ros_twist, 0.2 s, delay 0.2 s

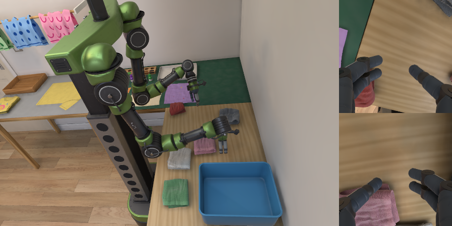R 495 -109 72, 3 -6 -100, 0 -100 6, 42, tips 0 -30 146, 12 29 147, -12 29 147. L 350 243 110, 2 -7 -100, 33 -94 7, 42, tips 0 30 145, 12 -29 147, -12 -29 147. Base. Camera 446 -897 1062, -18 73 -66, 98 9 -17

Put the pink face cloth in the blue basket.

right_twist: {linear: {x: -0.104, y: 0.090, z: -0.005}, angular: {x: 0.03, y: 0.04, z: 0.00}}
right_gripper: {position: 0.063}
right_thumb: {thumb_x: 0.000, thumb_y: -0.021, thumb_z: 0.000}
right_index: {index_x: 0.000, index_y: 0.018, index_z: 0.000}
right_middle: {middle_x: 0.000, middle_y: 0.023, middle_z: 0.000}
left_twist: {linear: {x: 0.000, y: 0.000, z: 0.000}, angular: {x: 0.00, y: 0.00, z: 0.00}}
left_gripper: {position: 0.042}
left_thumb: {thumb_x: 0.000, thumb_y: 0.000, thumb_z: 0.000}
left_index: {index_x: 0.000, index_y: 0.000, index_z: 0.000}
left_middle: {middle_x: 0.000, middle_y: 0.000, middle_z: 0.000}
cmd_vel: {linear: {x: 0.000, y: 0.000}, angular: {z: 0.00}}
